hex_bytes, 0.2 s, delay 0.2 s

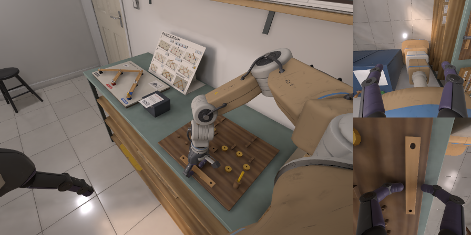R 79 629 374, 0 100 0, -74 0 -67, 34, tips 0 -25 130, 0 25 131. L -210 290 88, 0 100 -1, 76 0 65, 126, tips 0 75 146, 0 -74 147. Base. Head -40 42. Camera 640, 0 67 74, 100 0 0

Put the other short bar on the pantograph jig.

800800800800800800CD880083F8008007BF801800800800800800800000800800800800800800800800800800800
